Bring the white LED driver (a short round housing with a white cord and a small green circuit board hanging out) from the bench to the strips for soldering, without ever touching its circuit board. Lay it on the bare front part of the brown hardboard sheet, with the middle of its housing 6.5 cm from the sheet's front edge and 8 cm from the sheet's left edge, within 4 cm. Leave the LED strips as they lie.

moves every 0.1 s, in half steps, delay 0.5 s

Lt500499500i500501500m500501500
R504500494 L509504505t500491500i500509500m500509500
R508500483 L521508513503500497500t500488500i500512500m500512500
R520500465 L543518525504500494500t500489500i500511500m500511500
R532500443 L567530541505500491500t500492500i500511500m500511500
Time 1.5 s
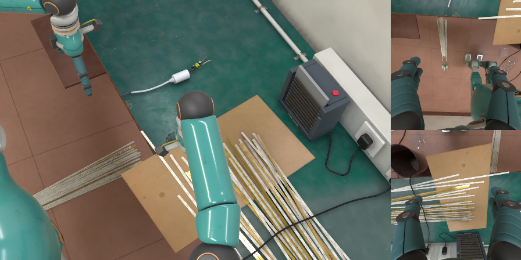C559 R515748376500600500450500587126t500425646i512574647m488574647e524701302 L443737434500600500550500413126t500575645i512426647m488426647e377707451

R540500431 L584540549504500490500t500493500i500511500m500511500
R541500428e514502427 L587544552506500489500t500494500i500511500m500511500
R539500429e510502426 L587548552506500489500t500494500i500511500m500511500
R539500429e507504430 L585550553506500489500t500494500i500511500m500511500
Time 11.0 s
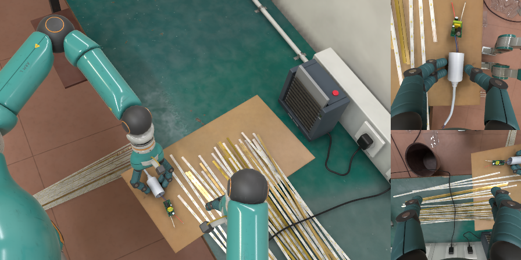C559 R538748334500600500450500587126t500425646i512574647m488574647e529705262 L495796384519594472416501446032t500525645i512475647m488475647e431725451

Re500500500 L494450511t500508500i500491500m500492500e482468503
L490420517t500505500i500495500m500495500e468456507
L484404524t500508500i500492500m500491500e461454506
L480402530t500510500i500490500m500490500e455456506
L483420527
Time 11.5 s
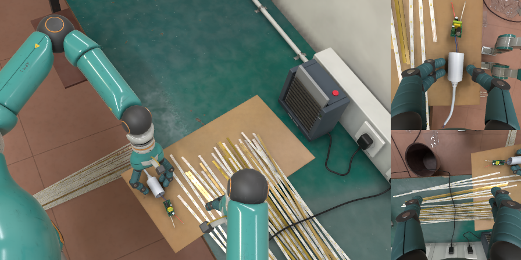C559 R538748334500600500450500587126t500425646i512574647m488574647e529705262 L495796384519594471416501446040t500529646i512472647m488472647e431725451

L488446518
L493474509
hold
hold
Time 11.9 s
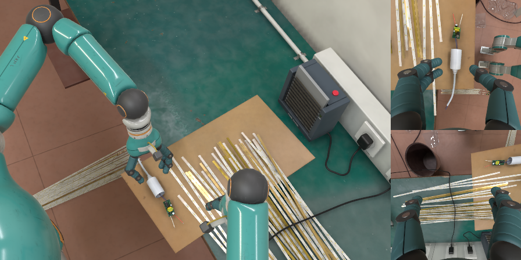C559 R538748334500600500450500587126t500425646i512574647m488574647e529705262 L493783386519594471416501446051t500535646i512466647m488467647e425717452

hold
hold
L500500500
hold
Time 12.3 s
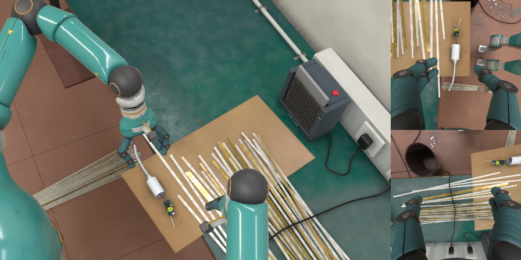C559 R538748334500600500450500587126t500425646i512574647m488574647e529705262 L490768391519594471416501446069t500544646i512458647m488458647e419712453

hold
hold
hold
hold
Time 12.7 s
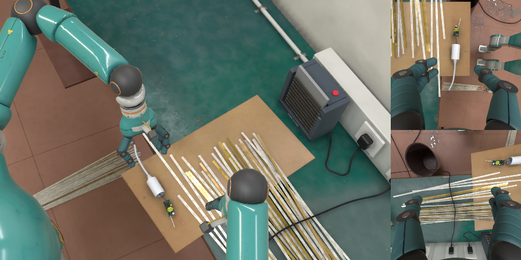C559 R538748334500600500450500587126t500425646i512574647m488574647e529705262 L490768391519594471416501446070t500544646i512457647m488458647e419712452

hold
hold
hold
hold
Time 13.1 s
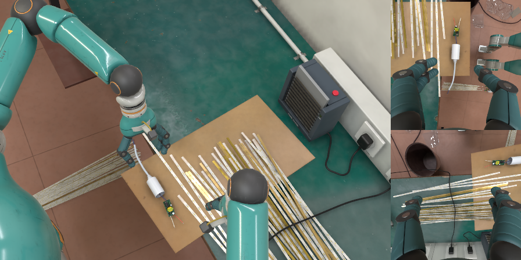C559 R538748334500600500450500587126t500425646i512574647m488574647e529705262 L490768391519594471416500446070t500544646i512457647m488458647e419712452

done
